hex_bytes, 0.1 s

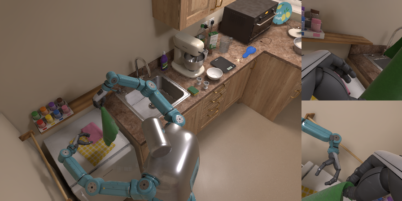R -404 1082 908, -14 98 -11, -82 -18 -54, 0, tips 13 40 124, 20 48 125, 5 48 126. L -511 1290 797, 74 53 41, 48 0 -88, 46, tips 15 -16 124, 21 -77 125, 4 -77 125. Base. Camera 2399, -5 75 66, 100 6 0

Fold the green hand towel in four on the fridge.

80480A801810806784FFF8008008008008008008008008007FA7F37FE800800800863800800800800800800800800800800800800
